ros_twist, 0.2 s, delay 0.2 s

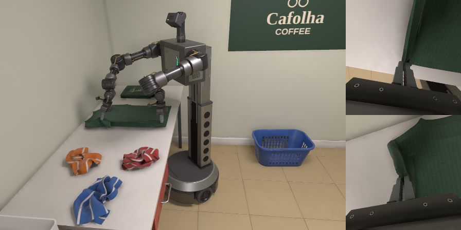R 665 -181 882, 39 -17 -91, -57 -82 -9, 7. L 297 99 871, 0 1 -100, -62 -79 -1, 4. Base. Camera 977 1505 1723, -43 -78 -46, -86 50 -4

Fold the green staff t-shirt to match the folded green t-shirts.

right_twist: {linear: {x: -0.039, y: -0.049, z: 0.005}, angular: {x: 0.14, y: -0.09, z: -0.18}}
right_gripper: {position: 0.007}
left_twist: {linear: {x: -0.033, y: -0.038, z: 0.006}, angular: {x: 0.05, y: -0.06, z: 0.00}}
left_gripper: {position: 0.004}
cmd_vel: {linear: {x: 0.000, y: 0.000}, angular: {z: 0.00}}
